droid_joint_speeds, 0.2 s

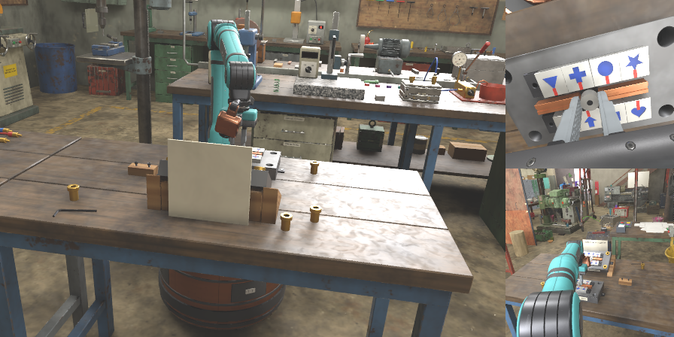R joints -30 -18 119 0 78 19, 418 205 70, 0 0 -100, -19 98 0, 24. Base. Camera 1677 691 524, -88 -30 -36, -34 94 5

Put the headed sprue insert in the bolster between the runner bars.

[0.00, 0.00, 0.00, 0.00, 0.00, 0.00, 1.00, 0.000, 0.000, 0.00]
